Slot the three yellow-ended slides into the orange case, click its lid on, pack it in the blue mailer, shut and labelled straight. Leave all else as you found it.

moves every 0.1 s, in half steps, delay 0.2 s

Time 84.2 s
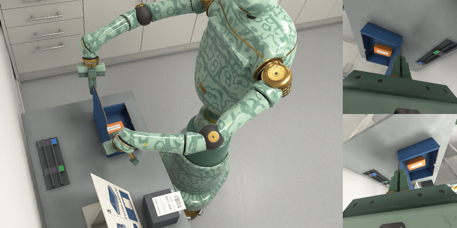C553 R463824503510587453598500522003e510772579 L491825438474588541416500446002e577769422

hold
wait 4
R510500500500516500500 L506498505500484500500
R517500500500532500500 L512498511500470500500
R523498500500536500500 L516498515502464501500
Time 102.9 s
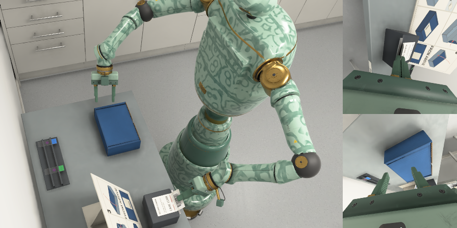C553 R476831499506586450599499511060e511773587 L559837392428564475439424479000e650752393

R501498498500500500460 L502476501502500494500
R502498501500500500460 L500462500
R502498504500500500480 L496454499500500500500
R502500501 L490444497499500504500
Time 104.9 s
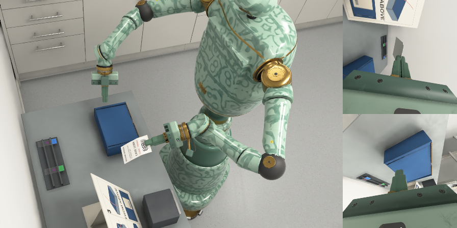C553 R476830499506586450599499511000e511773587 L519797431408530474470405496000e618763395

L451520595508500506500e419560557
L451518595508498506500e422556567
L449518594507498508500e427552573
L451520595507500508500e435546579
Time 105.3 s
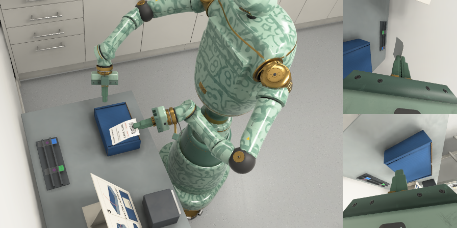C553 R476831499506586450599499511000e511773587 L507802451407527474475404491000e599776407

L455528593506500505500e441542581
L465544586506496489500e447536583
L477562578504492471500e455530583
R501498498502502501500 L485572574503492460500
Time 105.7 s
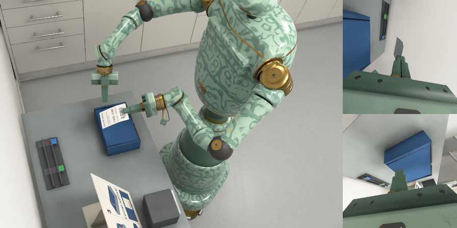C553 R476831499506586450599499511000e511773587 L497809471408528474476404486000e586785425

L489572567501492458500
L496546542502496474500
hold
L504502498501500498500
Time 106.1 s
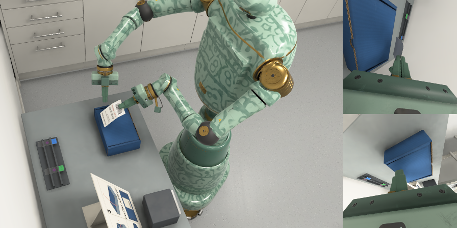C553 R476831499505587451599500510000e511773587 L494823485419550469453414482000e579789442

hold
hold
L499498502
hold
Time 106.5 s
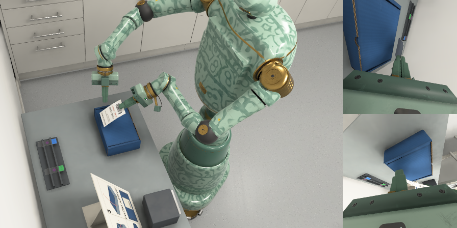C553 R476831499505587451599500510000e511773587 L494823485420551470452414481000e579790442

hold
hold
L502512497499498502500
L502524494
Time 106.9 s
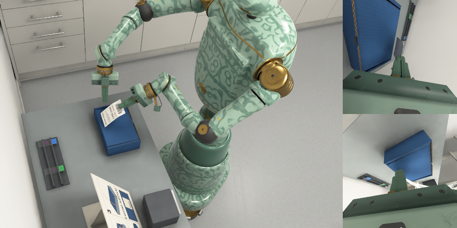C553 R476831499505587451599500510000e511773587 L494823485420551470452414481000e579789442

L501526496499498502500
R502500494 L501524498
R505502474499500502500 L509524504
R507504450 L518526506
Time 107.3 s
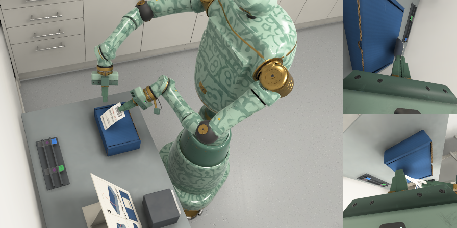C553 R477831498505587451599500510000e511773586 L494828484420550468453413482000e580791443

R510504440 L518526506e506508502
R509504439 L515528504
R507504440 L511530506
R508506443 L511530506
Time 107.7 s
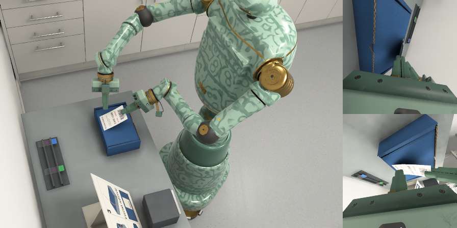C553 R478832486505587450599500510000e511774576 L498834485420550468453413482000e582793444

R508510456 L509528504
R506516469 L506522502
R502524484 L503512500
R501526496
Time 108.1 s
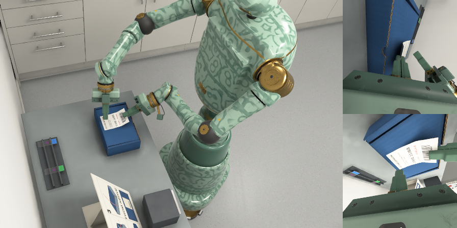C553 R480834476505587450599500510000e513775566 L499840486420550468453413482000e583795446

R502516501
hold
hold
hold
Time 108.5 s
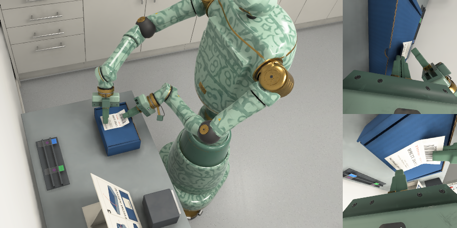C553 R480838476505587450599500510000e514777564 L499841486420550468453413482000e583795446

R500500500
R500504500
R500508500
R500510500
R500510500
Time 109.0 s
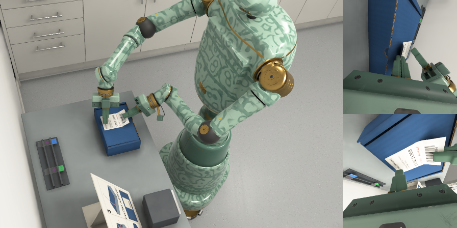C553 R479839476505587450599500510000e514777564 L499841486420550468453413482000e583795446

R500510500
R500508500
R500508500
R500500500
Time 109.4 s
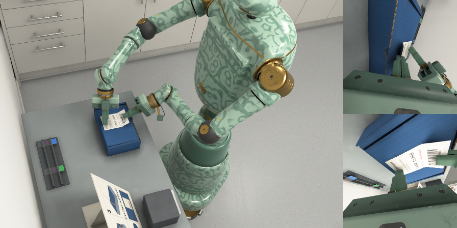C553 R479841476505586450599500510000e515778563 L499841486420550468453413482000e583795446

hold
hold
hold
hold
